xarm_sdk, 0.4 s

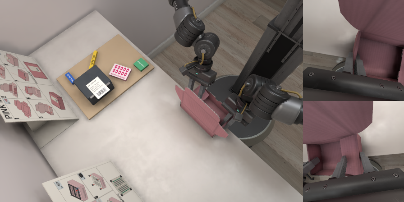R 402 -98 58, 38 23 -90, 8 -97 -22, 37. L 404 67 36, 43 -1 -90, -2 -100 0, 6. Base. Camera 742 107 864, -22 -34 -91, -74 67 -7
right.set_servo_cartesian([402.1, -98.0, 58.0, -166.4, -22.8, -0.7])
right.set_gripper_position(289)
left.set_servo_cartesian([403.5, 66.9, 35.5, 179.9, -25.2, -1.2])
left.set_gripper_position(46)
base.move(0.0, 0.0, 0.0)

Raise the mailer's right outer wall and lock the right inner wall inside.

right.set_servo_cartesian([403.5, -103.7, 36.9, -180.0, -25.3, -0.3])
right.set_gripper_position(169)
left.set_servo_cartesian([403.4, 66.6, 31.5, 179.9, -25.0, -1.2])
left.set_gripper_position(1)
